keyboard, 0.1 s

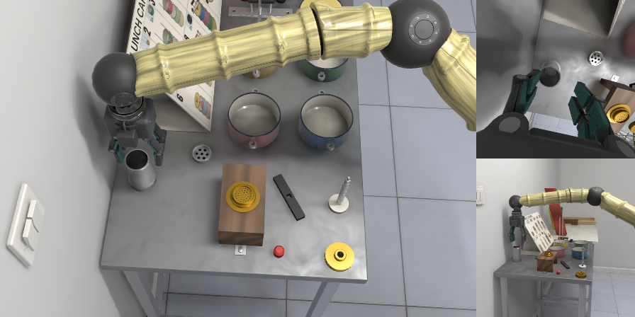R -182 1010 558, 1 100 -1, 100 -1 -8, 63. Base. Camera 1157, 1 88 47, 100 -1 0

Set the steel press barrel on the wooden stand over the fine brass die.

> a1 f3 w1
